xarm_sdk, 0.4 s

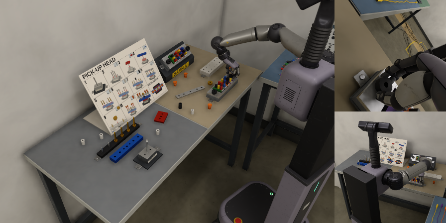R 491 -121 894, 0 0 -100, -92 -40 0, 17, tips 9 23 104, 20 53 106, 5 53 105, -8 36 47. Base. Camera -399 1012 1833, 60 -46 -65, -61 -79 0
arm.set_servo_cartesian([490.7, -120.7, 893.9, 179.8, -0.2, -66.5])
arm.set_gripper_position(182)
arm.move_thumb(9.5, 23.3, 104.1)
arm.move_index(20.1, 53.1, 105.6)
arm.move_middle(5.4, 53.2, 104.9)
arm.move_ring(-8.3, 35.6, 47.2)
base.move(0.0, 0.0, 0.0)

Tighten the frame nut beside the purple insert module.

arm.set_servo_cartesian([491.6, -121.3, 894.0, 179.7, -0.2, -79.2])
arm.set_gripper_position(25)
arm.move_thumb(19.1, 48.4, 94.0)
arm.move_index(17.7, 40.0, 100.9)
arm.move_middle(4.8, 43.7, 100.6)
arm.move_ring(-8.3, 35.2, 47.6)
base.move(0.0, -0.1, 0.0)
